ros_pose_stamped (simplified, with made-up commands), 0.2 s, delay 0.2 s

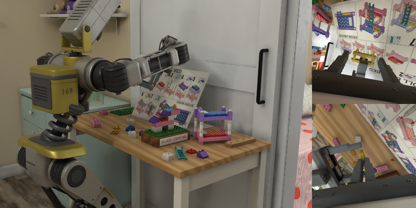R 470 -8 203, -30 25 -92, 71 -59 -39, 7. L 458 1 191, 70 -59 -39, 64 77 -1, 74. Base. Camera -848 -1238 498, 72 66 -21, 68 -74 1
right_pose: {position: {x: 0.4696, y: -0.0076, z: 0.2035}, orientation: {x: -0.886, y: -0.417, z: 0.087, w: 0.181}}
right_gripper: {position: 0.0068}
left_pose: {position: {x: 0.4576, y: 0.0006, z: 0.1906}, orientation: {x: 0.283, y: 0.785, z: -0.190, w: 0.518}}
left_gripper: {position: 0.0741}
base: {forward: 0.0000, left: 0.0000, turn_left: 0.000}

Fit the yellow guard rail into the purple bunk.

right_pose: {position: {x: 0.4742, y: -0.0140, z: 0.2155}, orientation: {x: -0.898, y: -0.396, z: 0.088, w: 0.170}}
right_gripper: {position: 0.0000}
left_pose: {position: {x: 0.4340, y: 0.0236, z: 0.2120}, orientation: {x: 0.291, y: 0.803, z: -0.163, w: 0.493}}
